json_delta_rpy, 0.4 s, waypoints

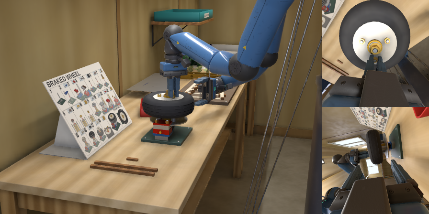R 389 -243 129, 41 91 0, 0 0 -100, 88. L 454 -24 178, 0 0 -100, -86 -51 0, 12. Camera 179 1456 556, 21 -94 -28, -98 -21 -1

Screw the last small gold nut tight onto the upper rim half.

{"right": {"position": {"x": -0.1, "y": 0.0, "z": 0.0}}, "left": {"position": {"x": 0.4, "y": 0.6, "z": 0.0}, "rotation": {"roll": 0.2, "pitch": -0.1, "yaw": -51.0}, "grip": 0.00}}
